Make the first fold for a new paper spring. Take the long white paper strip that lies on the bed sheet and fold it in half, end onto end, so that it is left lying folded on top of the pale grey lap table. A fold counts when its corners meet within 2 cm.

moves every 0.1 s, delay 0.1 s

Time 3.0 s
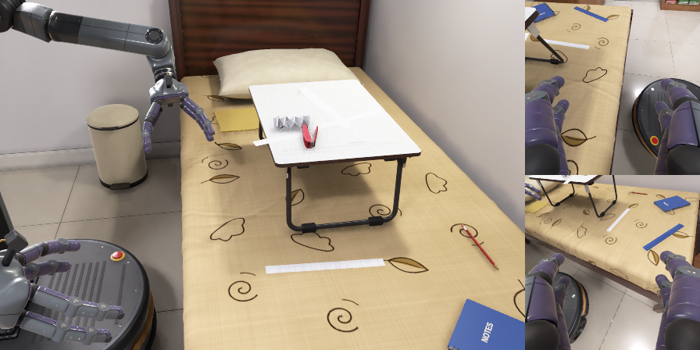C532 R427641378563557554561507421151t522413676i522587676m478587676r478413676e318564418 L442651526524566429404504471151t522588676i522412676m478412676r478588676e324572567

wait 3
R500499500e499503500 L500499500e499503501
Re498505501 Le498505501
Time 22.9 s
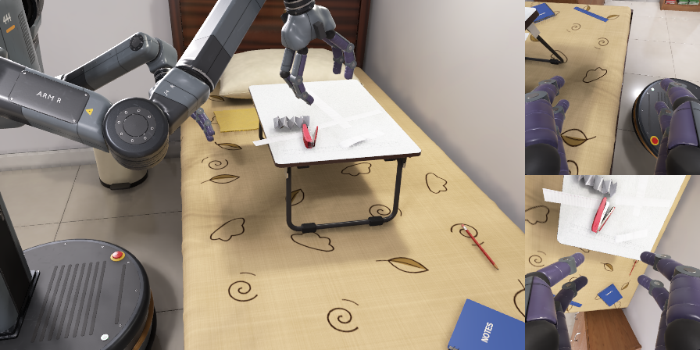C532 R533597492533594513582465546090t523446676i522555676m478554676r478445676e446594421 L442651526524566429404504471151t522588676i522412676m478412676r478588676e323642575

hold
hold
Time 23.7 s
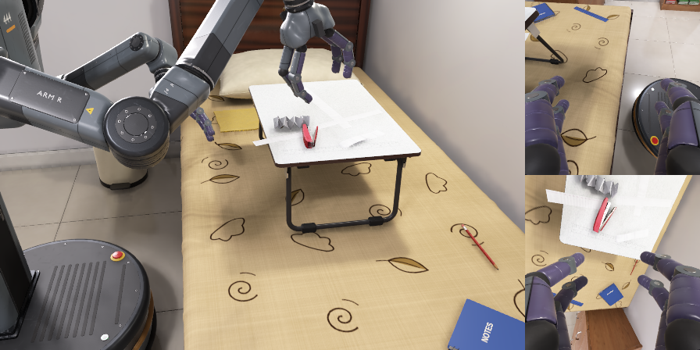C532 R533597492532594512582466546090t523446676i522555676m478554676r478445676e446594421 L443651526524566429404504471151t522588676i522412676m478412676r478588676e323642575

hold
hold
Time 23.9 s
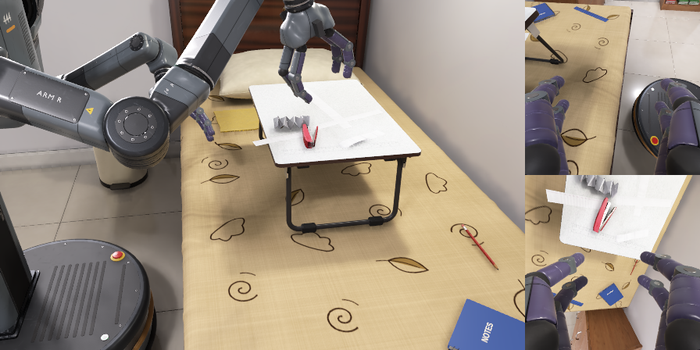C532 R533597492532594512582466546090t523446676i522555676m478554676r478445676e446594421 L442651526524566429404504471151t522588676i522412676m478412676r478588676e323642575

done
